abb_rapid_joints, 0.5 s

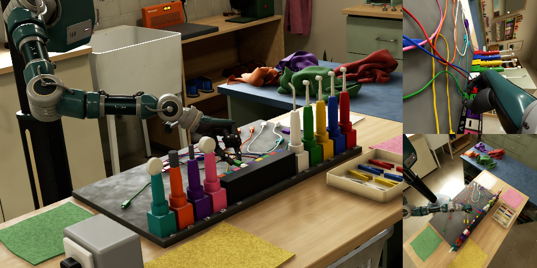R joints 44 40 -56 76 46 -27 -34, 701 -188 65, 57 -24 -78, 51 85 11, 4, tips 18 33 124, 22 59 126, 7 45 63, -10 43 56, -22 42 51. Torso joints 779. Base. Camera 1320 -1635 710, -42 84 -34, 91 41 -8
MoveAbsJ [43.9,39.7,-56.5,76.2,45.8,-26.7,-34.5], vmax, fine, tool0;
g_MoveTo 3.6;
Set_thumb [18.0,33.0,124.2];
Set_index [21.5,58.7,125.8];
Set_middle [6.5,44.6,62.6];
Set_ring [-9.8,43.2,56.1];
Set_little [-21.9,42.1,50.6];
Set_torso [779.0];
Set_base [0.0,0.0,0.0];

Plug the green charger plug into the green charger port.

MoveAbsJ [36.6,51.8,-55.2,87.6,45.2,-26.4,-32.2], vmax, fine, tool0;
g_MoveTo 0.0;
Set_thumb [24.2,55.0,115.2];
Set_index [19.9,34.9,114.9];
Set_middle [6.5,44.1,63.3];
Set_ring [-9.9,43.4,56.0];
Set_little [-21.4,41.7,50.8];
Set_base [-0.1,0.0,0.0];
